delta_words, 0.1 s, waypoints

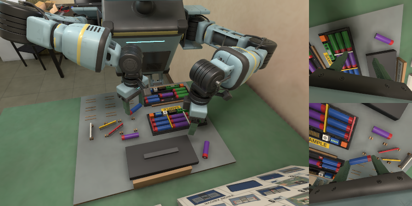R -65 470 450, 0 100 -1, -66 -1 -75, 64. L 148 469 374, -1 100 1, -18 1 -98, 75. Base. Camera 546, 2 71 71, 100 -3 0

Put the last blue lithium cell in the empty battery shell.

R right 28 away 59 cw 15 close 2 L right 37 down 10 near 52 cw 6 B500500500
